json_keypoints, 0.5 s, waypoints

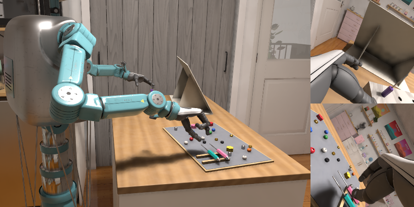R 353 -585 83, 36 -39 -85, 89 -12 43, 12, tips 15 28 124, 15 66 126, 6 44 74. L 635 193 95, -8 -92 -37, -99 4 12, 96, tips 15 12 123, 21 -106 124, 4 -106 125. Base. Camera -360 -1256 463, 57 77 -27, 81 -59 2
{"right": {"points": [310.3, -537.6, 184.5, 338.8, -582.9, 75.9, 367.6, -586.8, 89.8], "thumb": [15.1, 27.7, 124.3], "index": [15.2, 66.2, 125.7], "middle": [6.1, 43.7, 74.2]}, "left": {"points": [645.0, 304.3, 139.1, 577.4, 195.7, 101.6, 692.4, 190.9, 87.6], "thumb": [15.2, 12.0, 123.1], "index": [21.2, -105.6, 124.2], "middle": [4.1, -106.2, 125.3]}, "base": [0.0, 0.0, 0.000]}

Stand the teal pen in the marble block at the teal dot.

{"right": {"points": [307.5, -565.1, 154.8, 323.9, -629.8, 53.8, 350.8, -638.7, 69.0], "thumb": [14.9, 27.6, 124.3], "index": [15.9, 66.0, 125.7], "middle": [5.7, 42.9, 73.8]}, "left": {"points": [645.1, 304.4, 138.9, 577.5, 195.9, 101.4, 692.5, 191.1, 87.3], "thumb": [15.1, 11.9, 123.1]}, "base": [-0.3, -0.1, 0.000]}
